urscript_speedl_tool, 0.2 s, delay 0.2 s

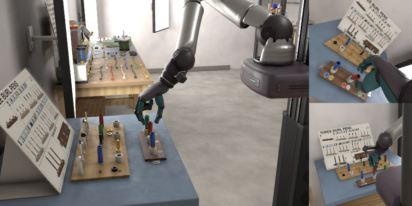R -21 416 1045, -3 100 -2, -99 -3 -14, 28, tips 15 25 124, 24 68 125, 7 68 126, -10 40 66, -21 39 59. Base. Camera 514, 0 32 95, 100 1 0

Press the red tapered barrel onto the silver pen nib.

speedl(in_tool([-0.001, -0.022, -0.002, 0.00, 0.00, 0.00]), a=5)
rq_move(180)
set_thumb([0.000, 0.000, 0.000])
set_index([0.000, 0.000, 0.000])
set_middle([0.000, 0.000, 0.000])
set_ring([0.000, 0.000, 0.000])
set_little([0.000, 0.000, 0.000])
set_base([0.000, 0.000, 0.00])
